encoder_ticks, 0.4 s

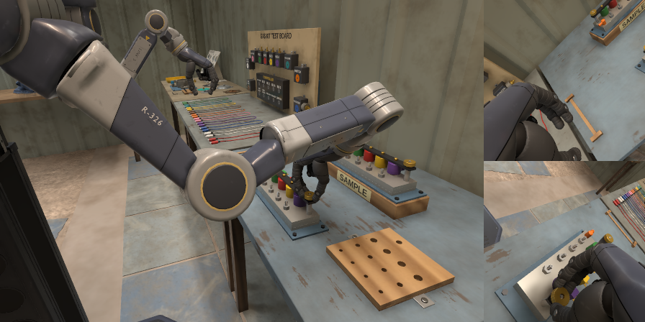R joints 13 46 -24 53 54 -104 -98, 501 -122 86, 0 0 -100, -36 93 0, 17, tips 15 31 124, 24 62 125, 6 64 125, -10 40 61, -21 40 55. L joints 80 40 -48 120 -126 103 173, 375 345 253, 0 0 -100, -98 17 0, 32, tips 15 -23 124, 23 -71 126, 6 -70 125, -10 -41 66, -21 -39 59. Torso joints 635. Base. Camera 192 -609 425, 28 87 -41, 94 -32 -5
2191,2567,1775,2654,2662,865,938,17,15,31,124,24,62,125,6,64,125,-10,40,61,-21,40,55,2961,2505,1503,3416,614,3225,4017,32,15,-23,124,23,-71,126,6,-70,125,-10,-41,66,-21,-39,59,635,0,0,2048

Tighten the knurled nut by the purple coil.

2215,2338,1850,2991,2469,1085,1474,1,16,44,120,23,55,123,6,56,122,-10,40,58,-21,41,52,2960,2506,1502,3415,613,3224,4017,32,15,-23,124,23,-72,126,6,-71,125,-10,-41,66,-21,-39,59,635,0,0,2048
